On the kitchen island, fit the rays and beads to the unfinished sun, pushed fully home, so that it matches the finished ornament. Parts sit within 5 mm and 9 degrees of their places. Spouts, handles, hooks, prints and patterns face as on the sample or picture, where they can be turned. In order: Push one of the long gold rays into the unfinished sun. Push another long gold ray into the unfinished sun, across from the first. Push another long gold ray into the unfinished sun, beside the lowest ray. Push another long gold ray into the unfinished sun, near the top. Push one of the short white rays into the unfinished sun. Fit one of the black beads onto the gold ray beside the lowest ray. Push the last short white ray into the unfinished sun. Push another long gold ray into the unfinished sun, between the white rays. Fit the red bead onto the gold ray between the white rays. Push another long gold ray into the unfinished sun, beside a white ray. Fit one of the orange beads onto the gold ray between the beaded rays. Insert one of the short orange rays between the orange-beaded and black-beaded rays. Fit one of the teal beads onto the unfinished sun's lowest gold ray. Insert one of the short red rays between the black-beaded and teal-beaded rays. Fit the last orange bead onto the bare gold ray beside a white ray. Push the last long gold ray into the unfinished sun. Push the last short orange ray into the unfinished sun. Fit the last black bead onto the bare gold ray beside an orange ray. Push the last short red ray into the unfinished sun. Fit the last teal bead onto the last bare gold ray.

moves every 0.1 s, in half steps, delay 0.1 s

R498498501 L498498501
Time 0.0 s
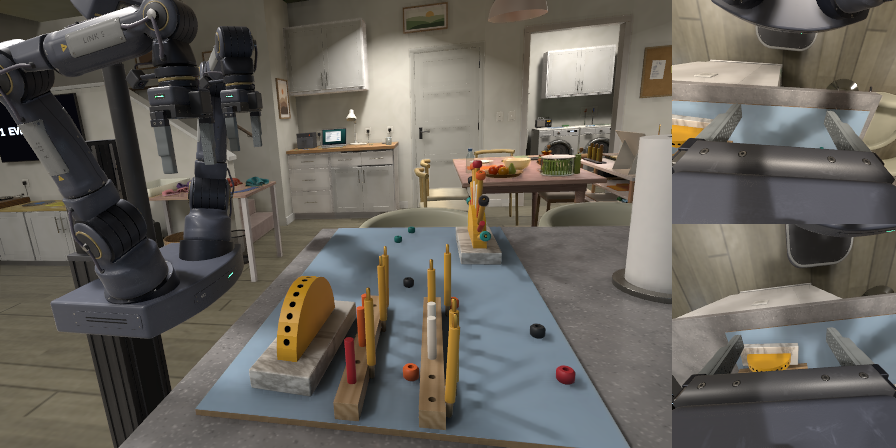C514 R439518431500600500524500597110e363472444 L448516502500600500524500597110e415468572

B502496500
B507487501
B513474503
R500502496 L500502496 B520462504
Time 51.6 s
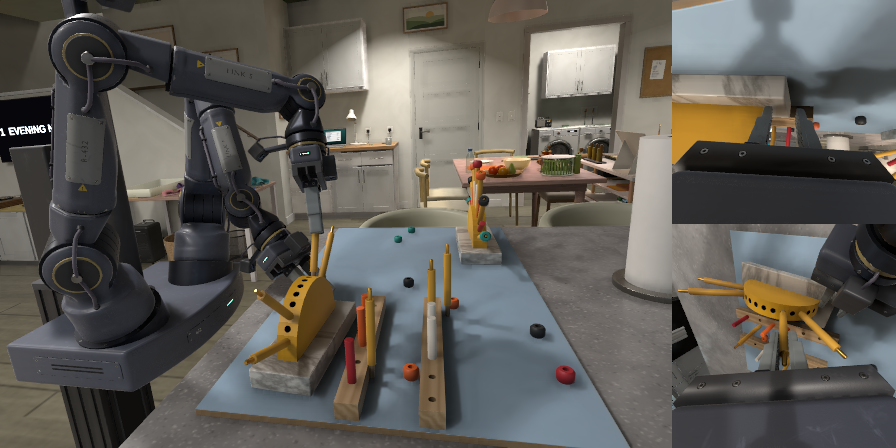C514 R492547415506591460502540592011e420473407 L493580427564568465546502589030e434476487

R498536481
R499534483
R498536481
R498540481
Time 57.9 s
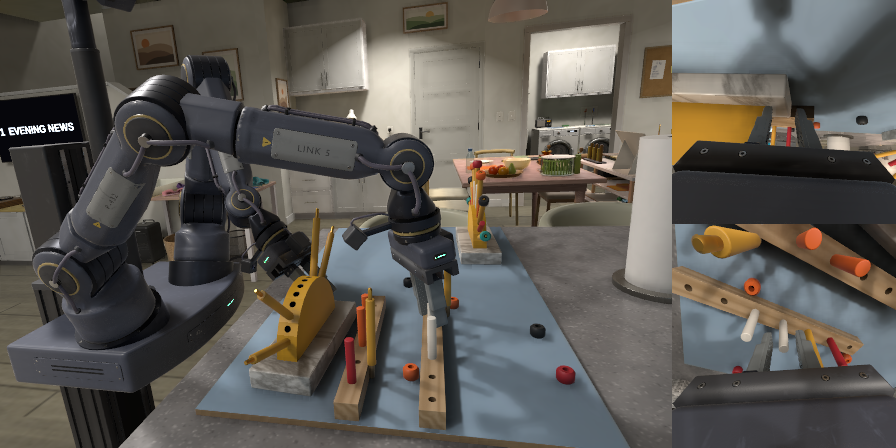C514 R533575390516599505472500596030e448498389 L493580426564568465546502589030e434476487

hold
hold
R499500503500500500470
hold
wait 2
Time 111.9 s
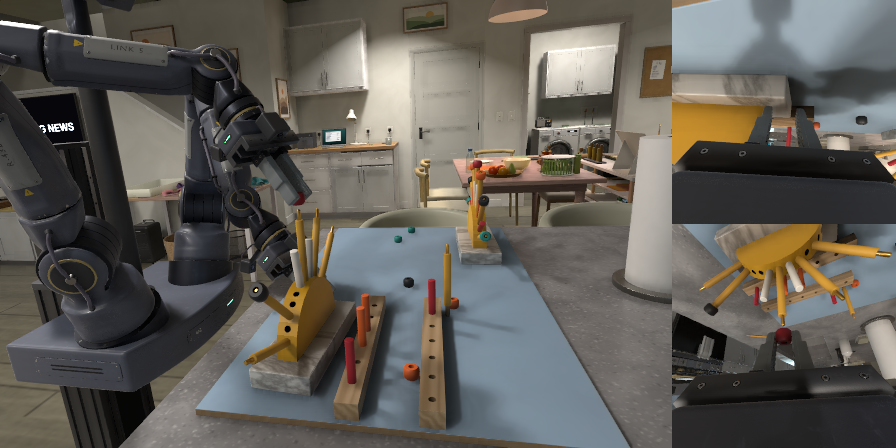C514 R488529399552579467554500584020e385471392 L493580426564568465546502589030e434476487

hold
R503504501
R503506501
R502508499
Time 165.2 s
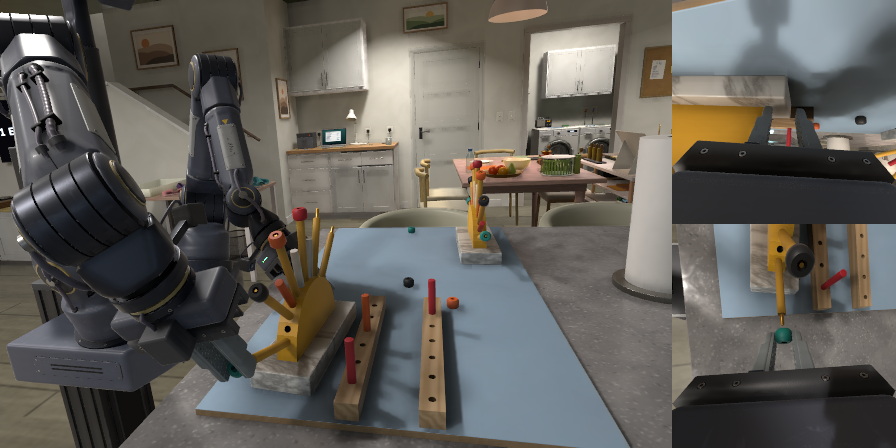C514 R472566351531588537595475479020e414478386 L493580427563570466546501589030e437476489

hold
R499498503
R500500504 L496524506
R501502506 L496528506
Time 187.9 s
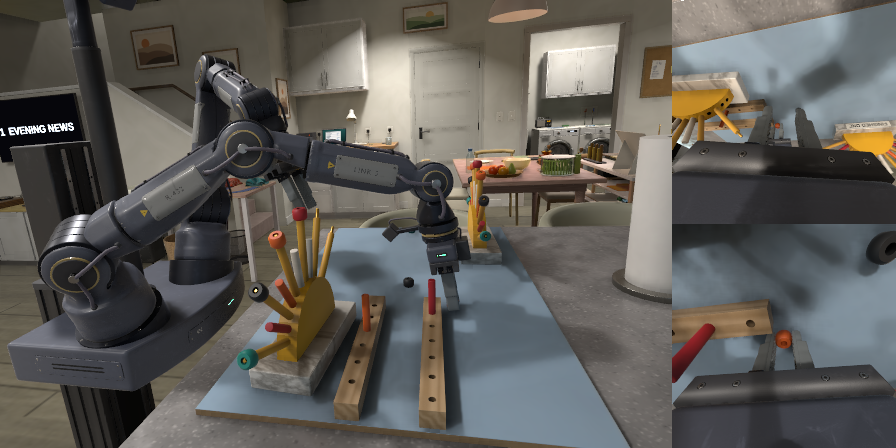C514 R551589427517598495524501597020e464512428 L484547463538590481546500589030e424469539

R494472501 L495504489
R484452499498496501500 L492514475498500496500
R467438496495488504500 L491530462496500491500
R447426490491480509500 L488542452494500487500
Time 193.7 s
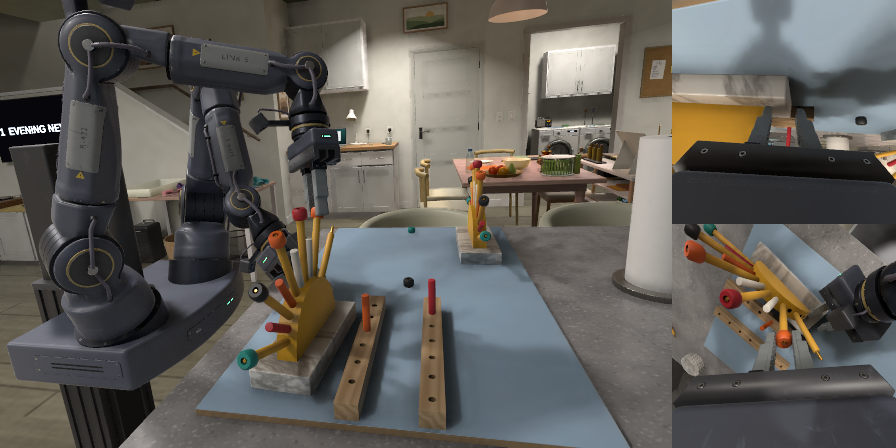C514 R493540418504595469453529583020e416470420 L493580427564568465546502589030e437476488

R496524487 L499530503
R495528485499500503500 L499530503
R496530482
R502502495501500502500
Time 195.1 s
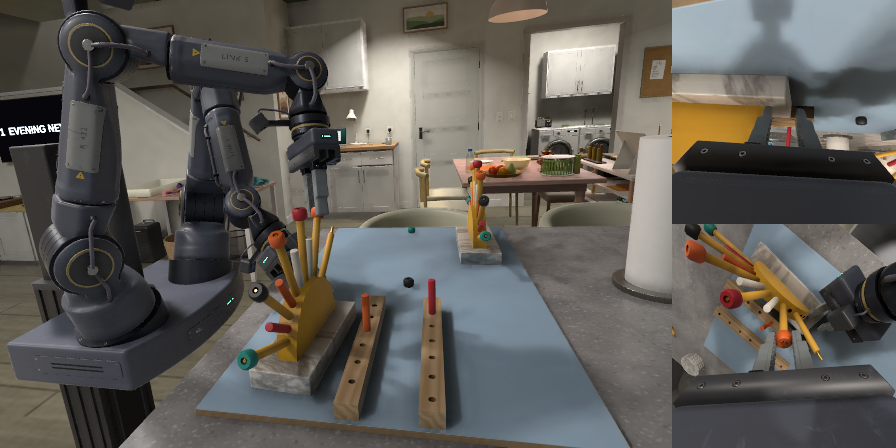C514 R493540418503595469452529583020e416470420 L493580426564568465546503589030e437476488

L496508500
L497506499
hold
hold
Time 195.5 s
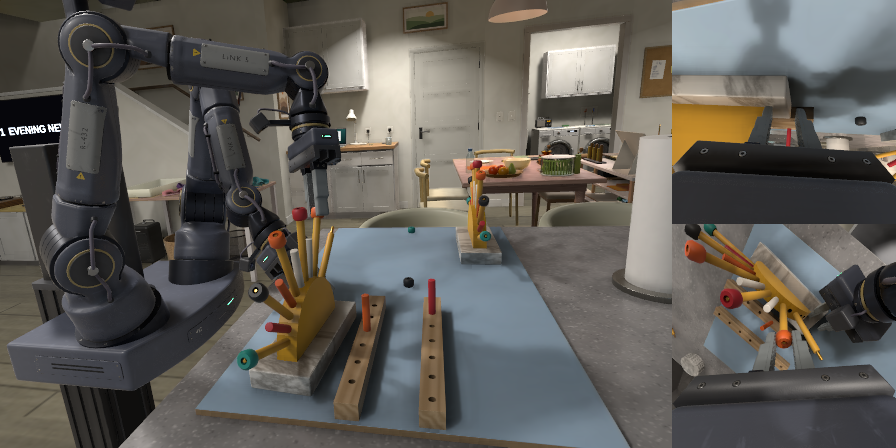C514 R493540418503595469452529583020e416470420 L493580427563570466546501589030e437476488

R498504496498500501510 L492496506
R498502496498500501505 L485484514
R496502497 L477468511501502502500
L469460506500504504500
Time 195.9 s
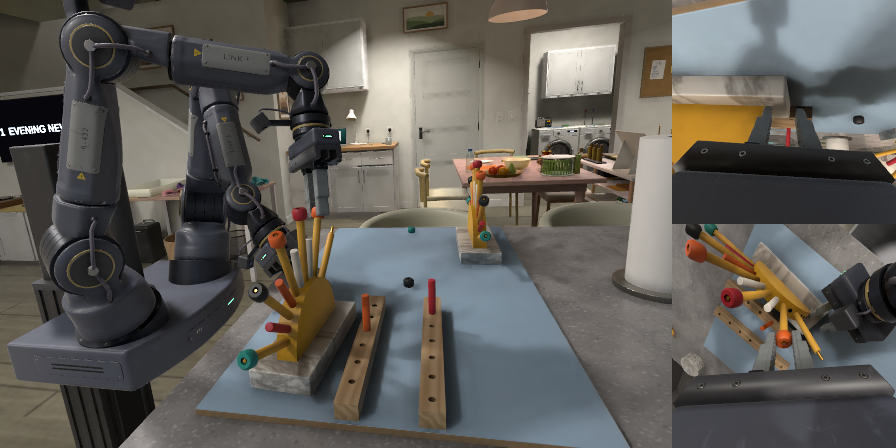C514 R493540418503595468452529583020e416470420 L492579427563570467546501589030e435475490

R496498502 L464456499496506511500
R498494505 L465458497493508514500
R500486509 L469460495494508516500
R501476511 L469460495493508517500
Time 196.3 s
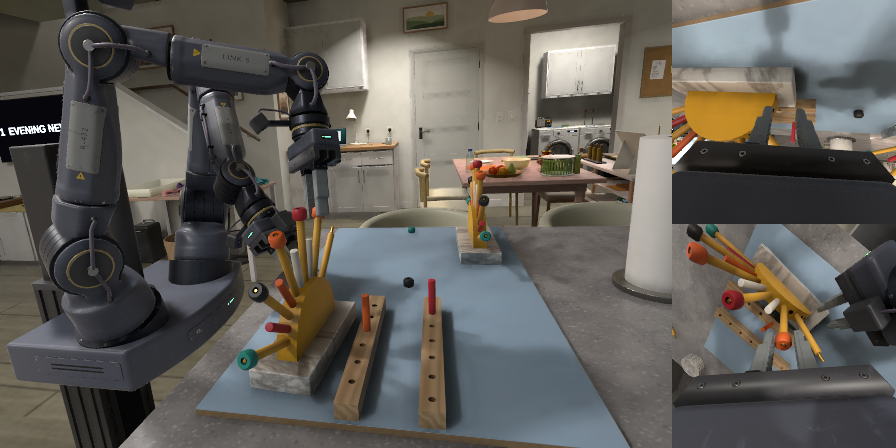C514 R493540417503595468452529583025e416470420 L485570428556574463549506587030e432470501

R502470513 L471460494493510517500
R499466512 L470458492493510517500
R488468494 L468454489492510520500
R476470469501500497500 L465452488492512520500
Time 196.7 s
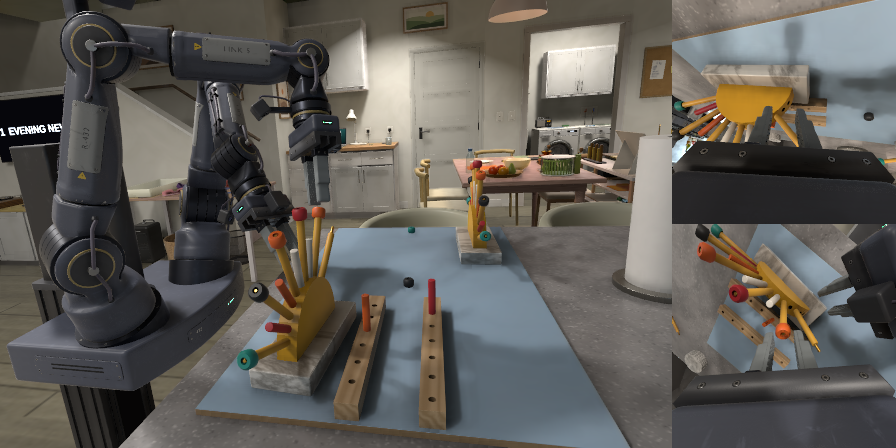C514 R493534420503595468452529583025e416470421 L478561427544578455554517583030e434469514

R464476439504504494500 L465448483490512520500
R459482418504510489500 L465444481491512522500
R458488407503512488500 L466442476491514524500
R461492404504514485500 L469440473490514525500
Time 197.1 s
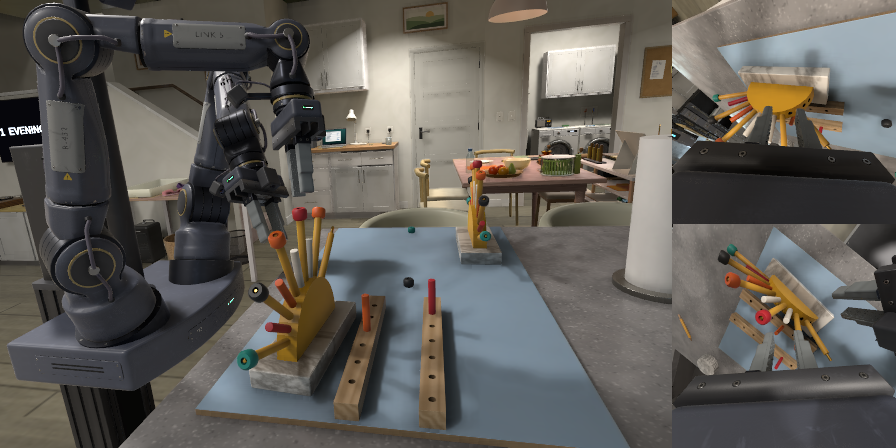C514 R487529408506595470456530585025e406468412 L471550423528580447556531577030e437470523

R464498406506514484500 L474442468489514523500
R465500404506514484500 L480440463490514525500
R467506403504514485500 L488444457490514525500
R470510404504514485500 L497448453489514523500
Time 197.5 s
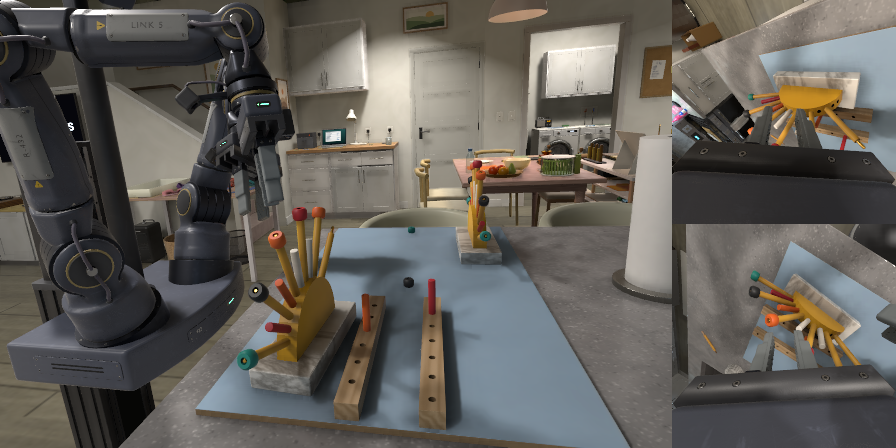C514 R479528387514595472469531590025e392469399 L466537417507579439557547568030e442472526

R470514404504514485500 L506454448489512523500
R472520405503514483500 L514462445488512526500
R475528406503514483500 L522470443488514526500
R478534411504514485500 L528476447489514523500
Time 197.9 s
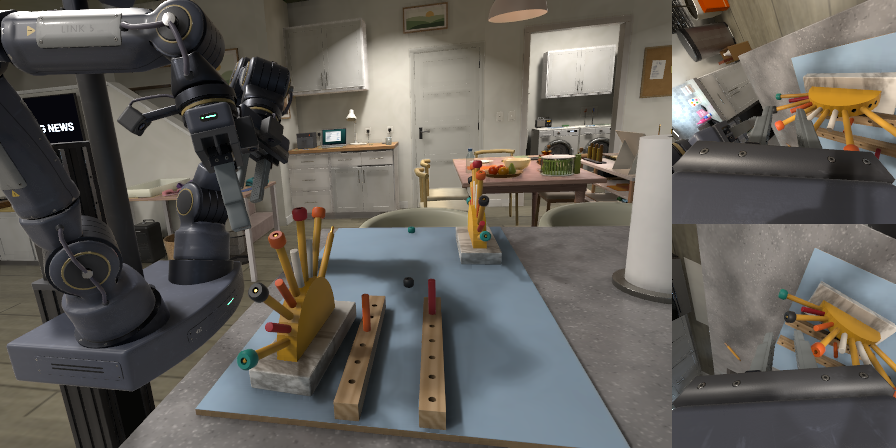C514 R473532366523594473482531593025e382472391 L467527405487574434553562558030e453477519

R478542413504514485500 L530480446489512523500
R480548416504512485500 L531482448489512523500
R480548421504512485500 L530484450491512522500
R480546425504512485500 L530482452490510520500
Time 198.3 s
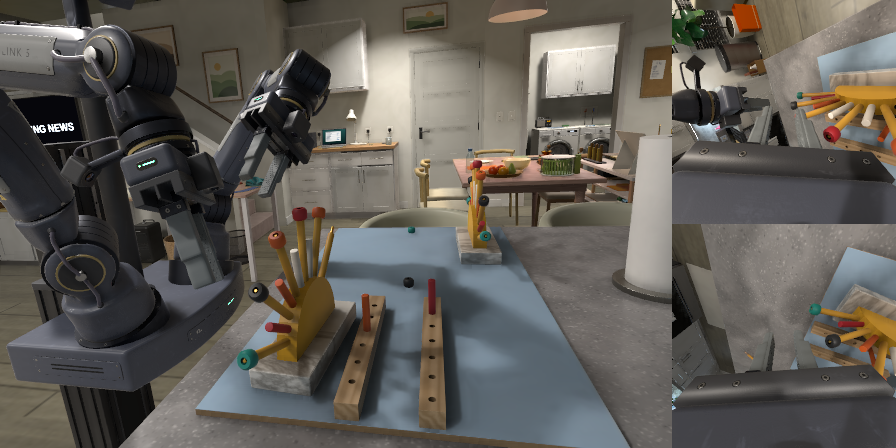C514 R468541347530592474495529596025e378472390 L474522393468564431546575548030e466487508

R481536436501510488500 L522482458493508512500
R480526445501506493500 L515482466494504507500
R484514461 L508482479497502504500
R489506477 L503484488
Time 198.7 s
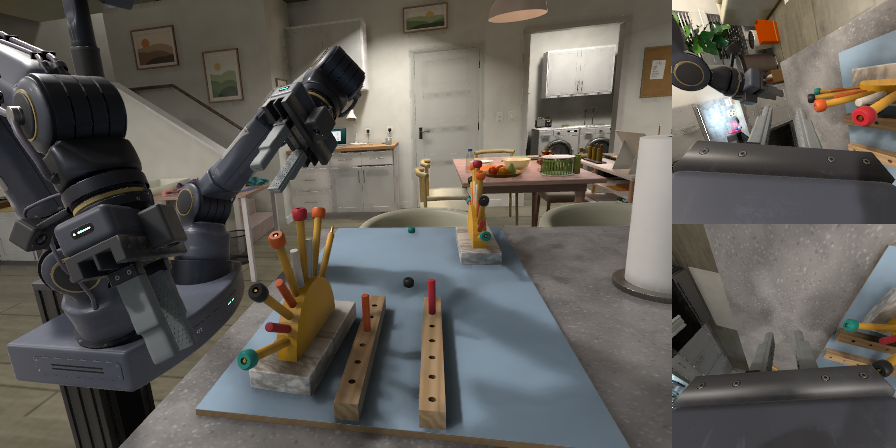C514 R464550332536589474504527596025e384471392 L479519383457557430540582541030e472496495

R494502492
R497500499
L499498503
hold
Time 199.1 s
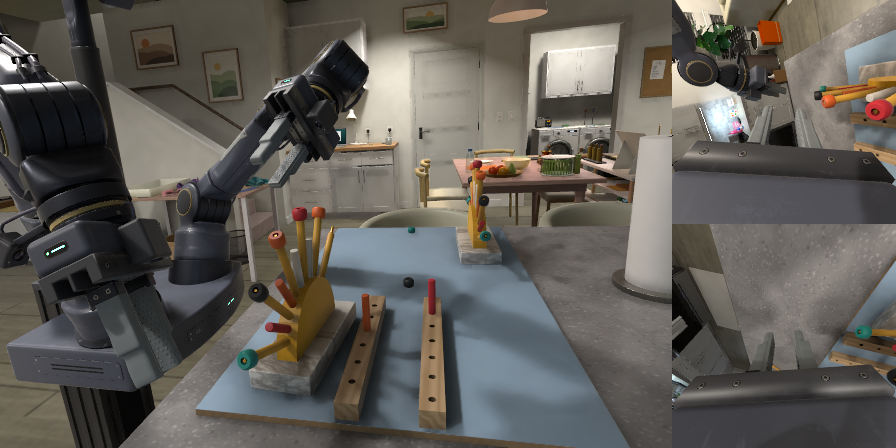C514 R463551328536589474504527596025e387471393 L480517381456556430540582541030e471498492

hold
hold
hold
R498496505 L500498504
hold
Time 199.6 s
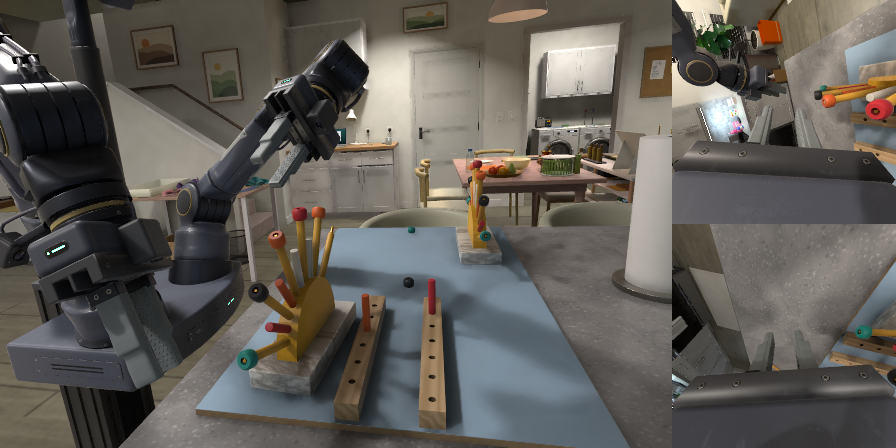C514 R463551328536589474504527596025e387471393 L480517381456556430540582541030e471498492

hold
hold
L497500504 B499499502
B496495507
R497498504 L497498504 B492489514
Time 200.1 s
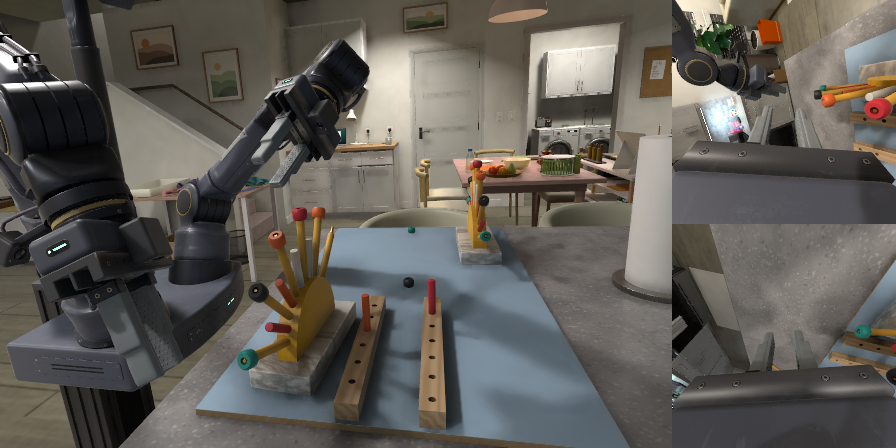C514 R463551328536589474504527596025e386471393 L480517381456556430540582541030e471498492

B487483522
B483478529
B479472536
B476467543
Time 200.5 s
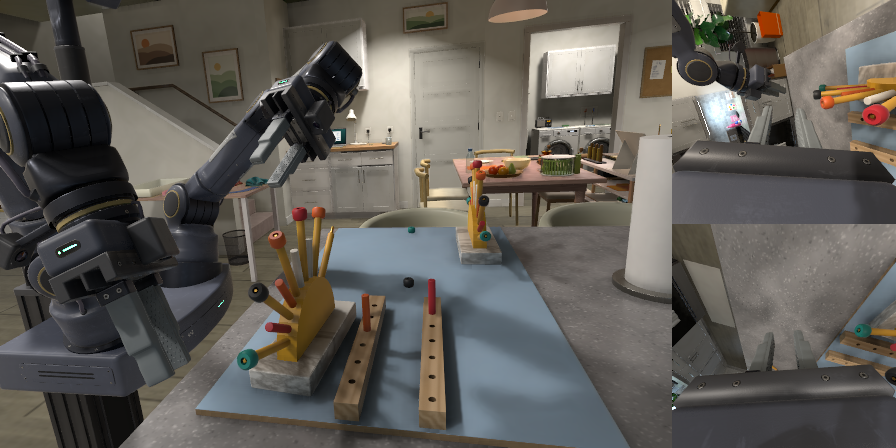C514 R465551328538589475499527596025e385471387 L479517382460556428538582543030e464498492

B472462549
B469457555
B467453560
B465451564
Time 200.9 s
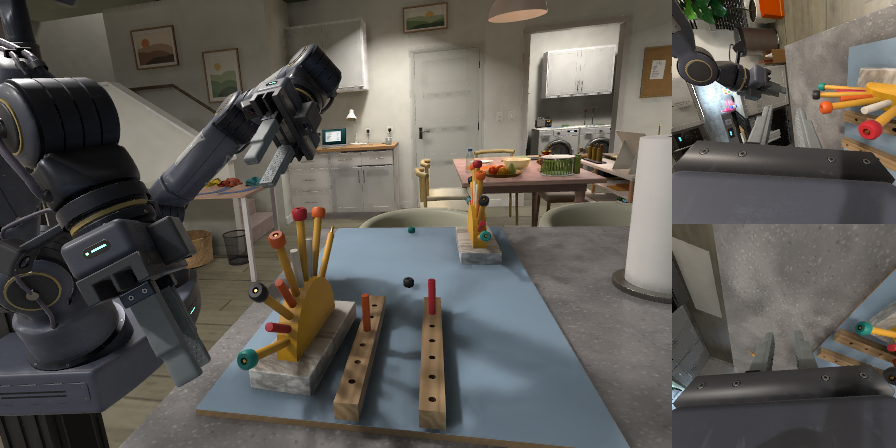C514 R471551328541589482484527595025e383471374 L477517383472556422530582548030e446498489

B463448567
B462445571
B460441575
B458440577
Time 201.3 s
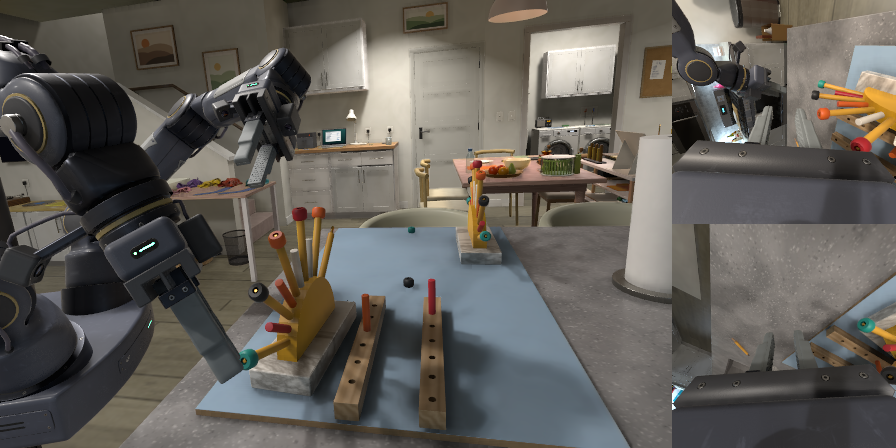C514 R479551328544589490466527590025e383471357 L473517384488556418520582553030e422498482

B458439577
B458439577
B459440576
B461443573
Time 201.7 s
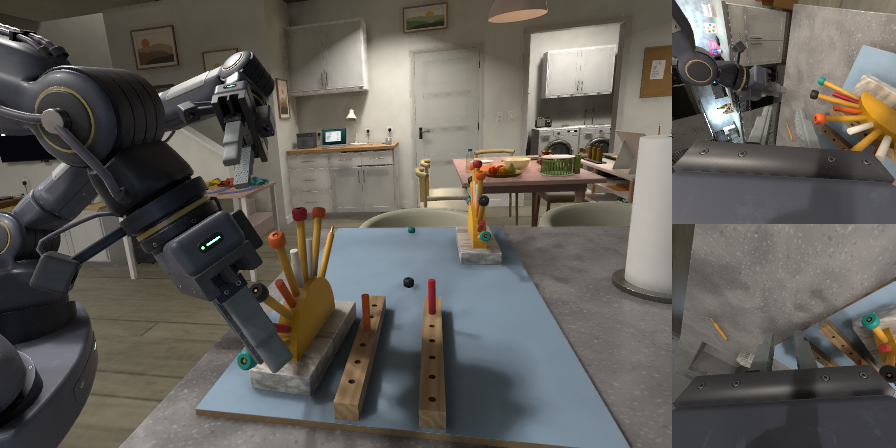C514 R486551330545589499448527581025e388471336 L470517384505556417509582556030e397498467

B461444571
B462446569
B464448567
B466452562
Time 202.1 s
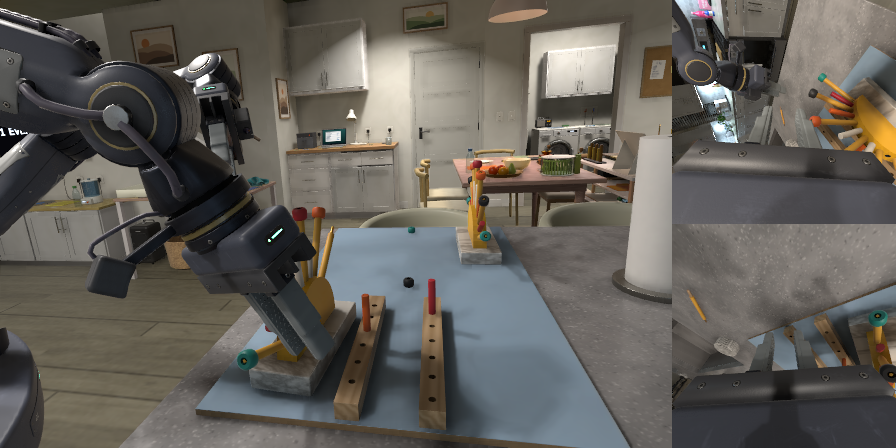C514 R495551335544589510430527566025e396471319 L466517382524556421495582557030e377498448

B469457555
B472461551
B475466544
B479472537
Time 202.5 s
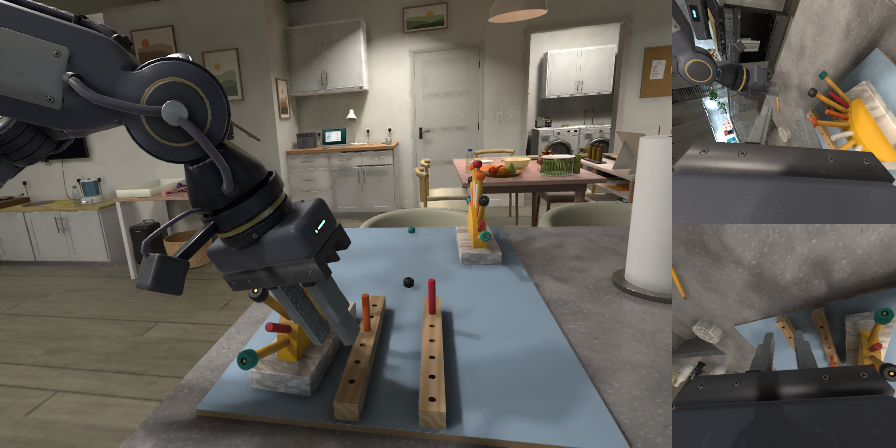C514 R500551339541589518419527553025e406471307 L464517381538556426485582555030e365498431

B482477531
B486482524
B491487516
B495493508
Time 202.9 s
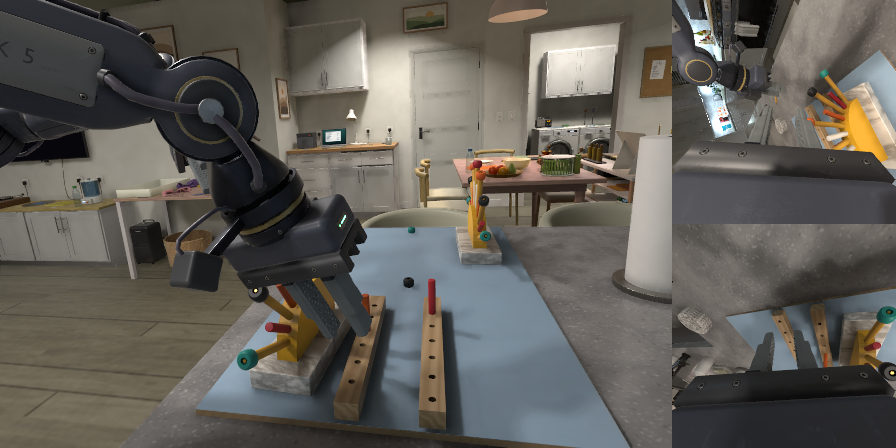C514 R503551342539589521415527545025e412471301 L462517380545556430480582554030e359498420

hold
hold
hold
hold
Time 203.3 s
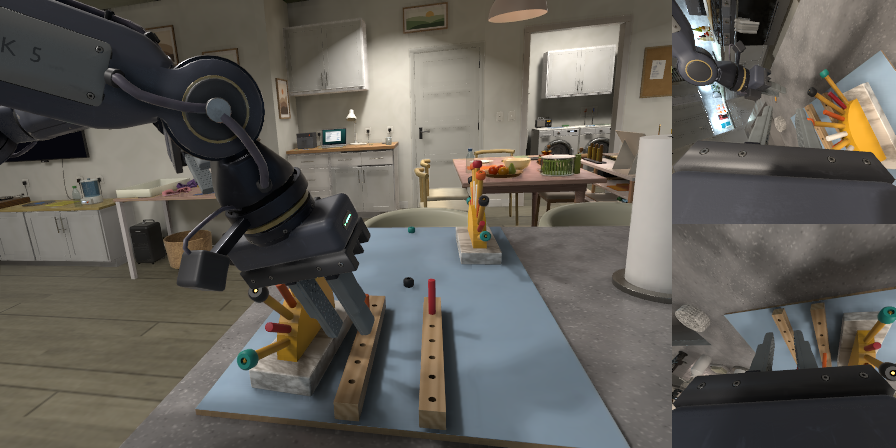C514 R503551342539589522414527544025e413471299 L462517380546556431479582553030e358498418

hold
hold
hold
R509490500500500500509
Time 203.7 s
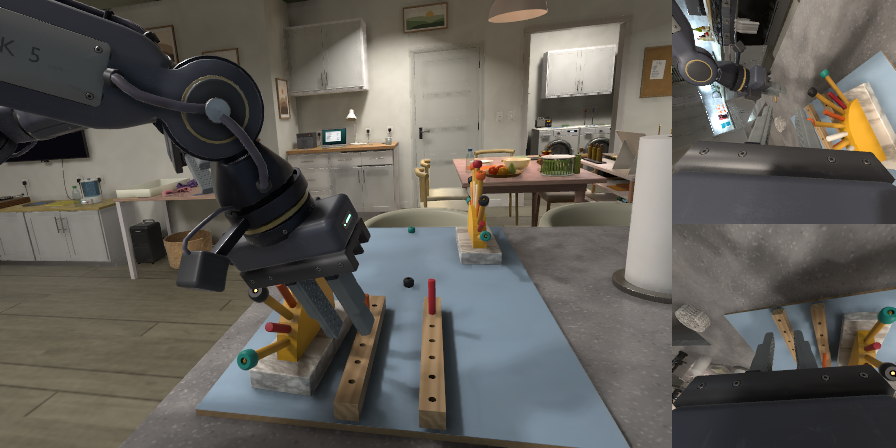C514 R503551342539589522414527544025e413471299 L462517380545556431479582553030e358498418

R525486501502502499500
R547488497505504497500
R568492490508508498500
R581504475513510498500
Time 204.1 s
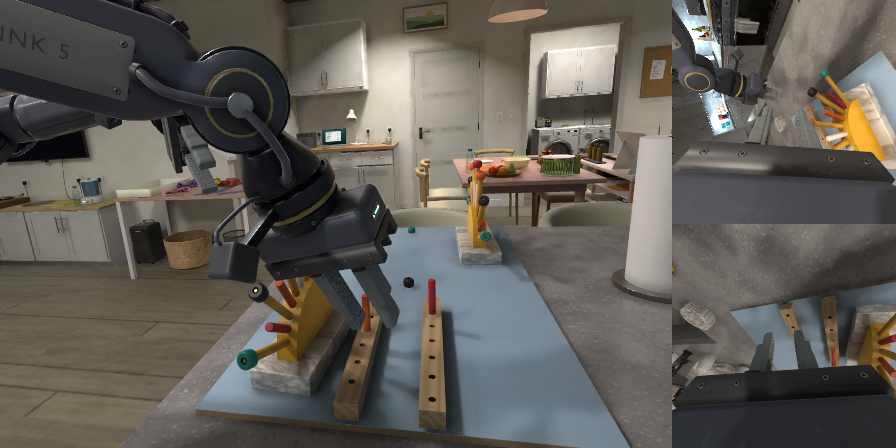C514 R511549342540589523415526546033e415470306 L462517380546556431479582553030e358498418

R586514461516512497500
R582522445518514496500
R575526440519516498500
R568532434519516498500
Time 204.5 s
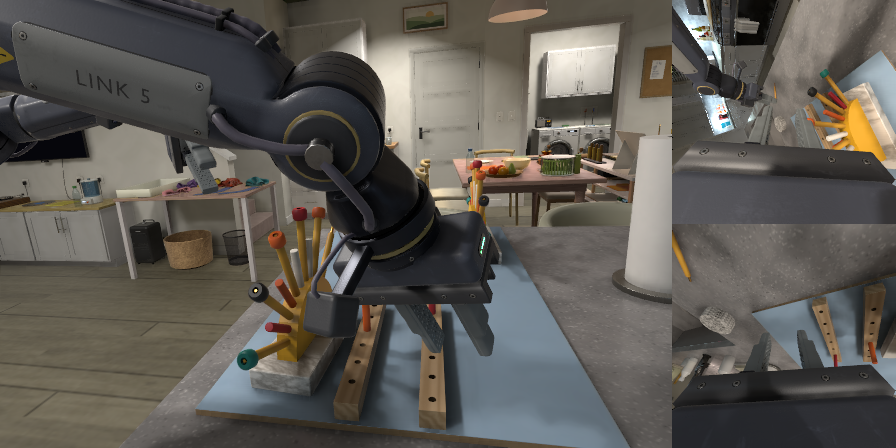C514 R527552334543586529420522555034e428475317 L462517380546556431479582553030e358498418

R565534431518514496500
R561534429518514496500
R559536428518516496500
R560538425518516496500e566560480
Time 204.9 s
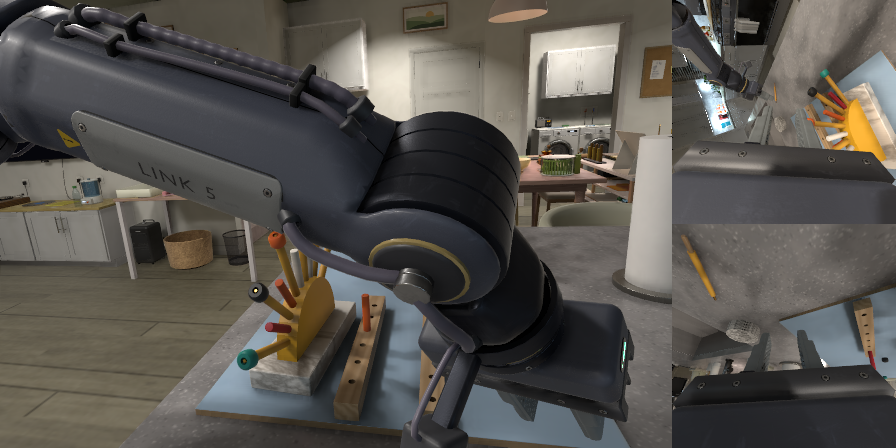C514 R544561318549580535428514568034e442484315 L462517380546556431479582553030e358498418

R558538426518514496500
R557538429518514496500
R559540428518516496500
R557542433516514497500
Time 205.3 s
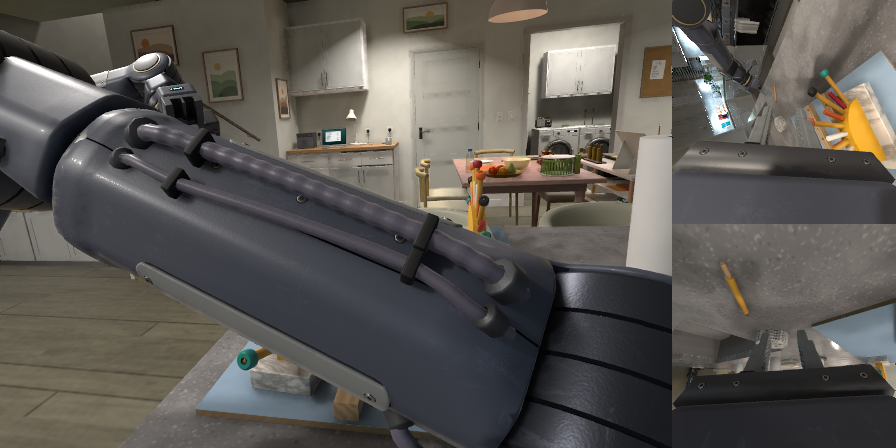C514 R557570302555574540436506576034e455498309 L462517380546556431479582553030e358498418

R552540442513512498500
R543540455508508498500
R532540469
R516532488
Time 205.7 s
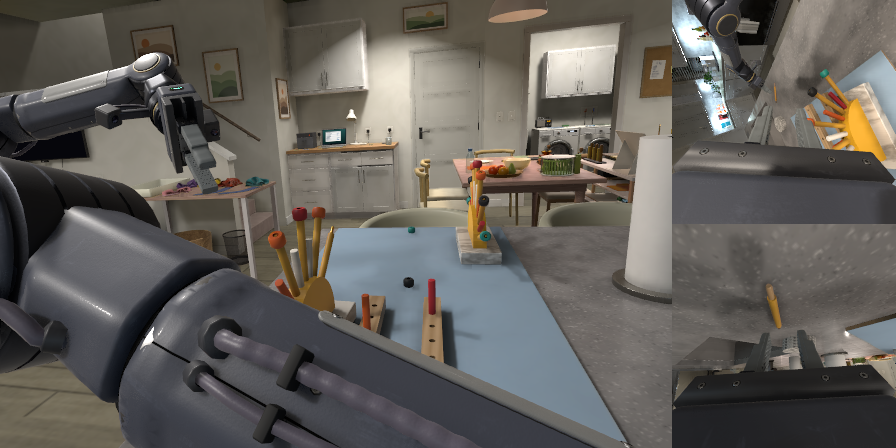C514 R568580290558570542441500581034e465516299 L462517380546556431479582553030e358498418

R506524495
R500512500
hold
hold
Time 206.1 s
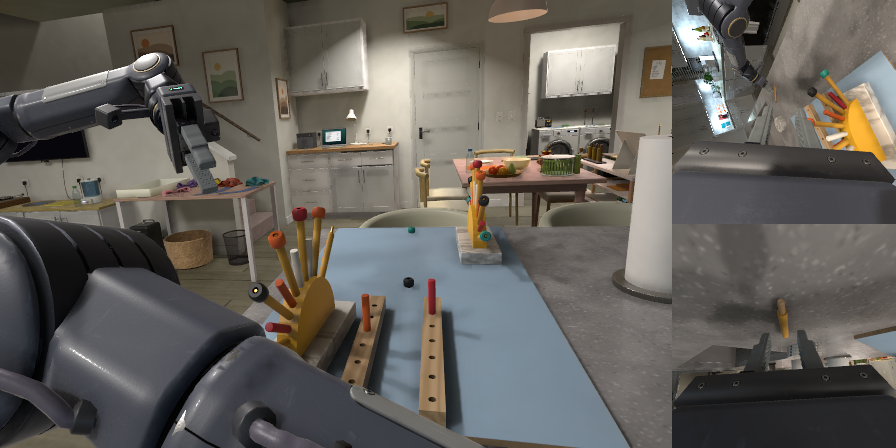C514 R570584289558570542441500581034e467522297 L462517380546556431479582553030e358498418

hold
R496512500
R495524498502502499500
R495524498
R496516500
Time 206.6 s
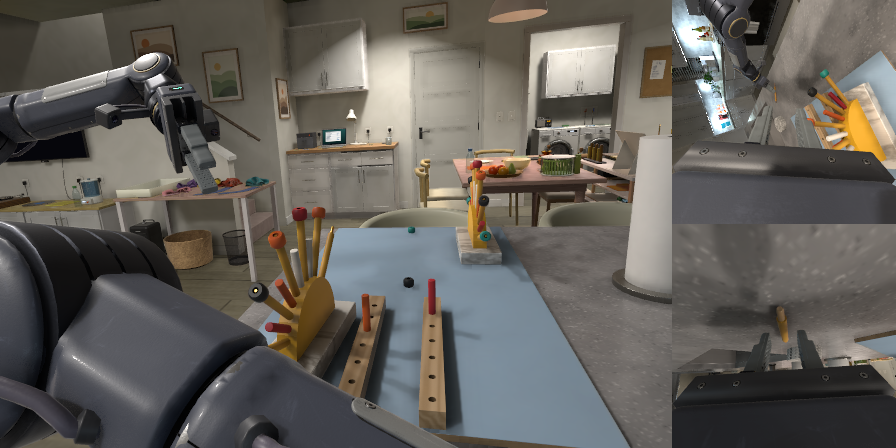C514 R570586289558569542442500581034e467523297 L462517380546556431479582553030e358498418

hold
hold
hold
hold
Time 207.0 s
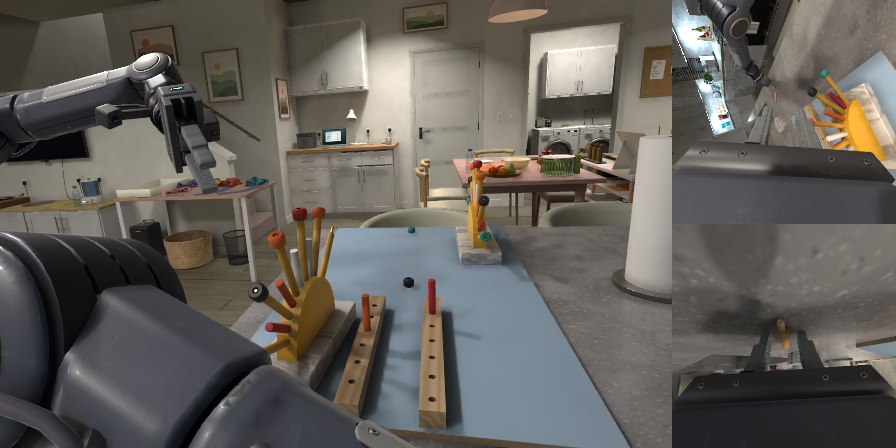C514 R569590289559569542442500582034e468524297 L462517380546556431479582553030e358498418

hold
R497496499
hold
hold
R497498499500500500466
R497500499
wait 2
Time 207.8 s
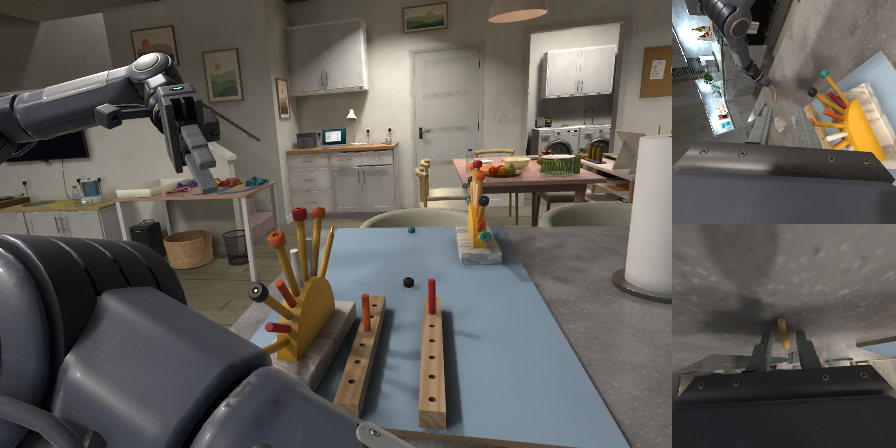C514 R570590289559569542442500582024e468524297 L462517380546556431479582553030e358498418

hold
hold
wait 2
R497478499
R494458501
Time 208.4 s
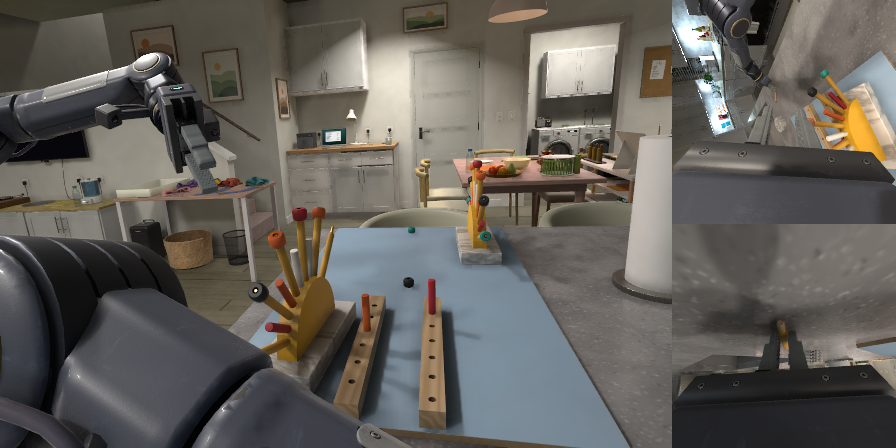C514 R570590289559569542442500582011e468524297 L462517380546556431479582553030e358498418

R477442509500498500500
R459438517502494499500e479440517
R443432529506484495500e470432512
R431432537512476492500
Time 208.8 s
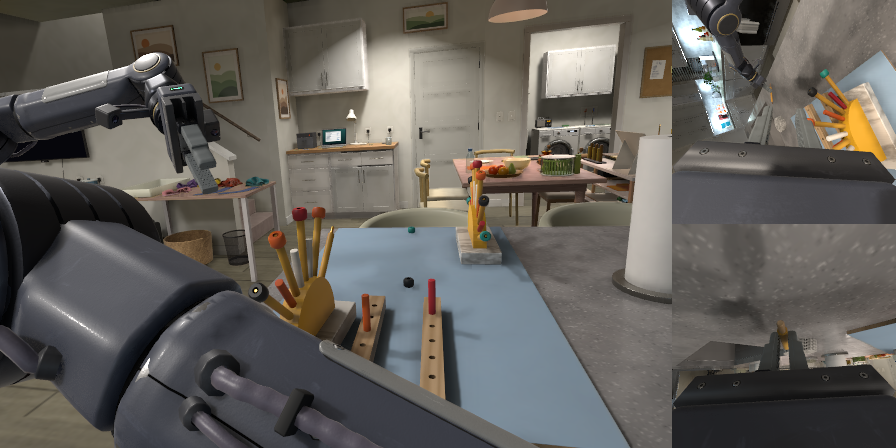C514 R566579291558569543441500581011e464514299 L462517380545556431479582553030e358498418

R422426546515470490500
R420428551515466490500
R420432556515466489500
R417436559515466489500
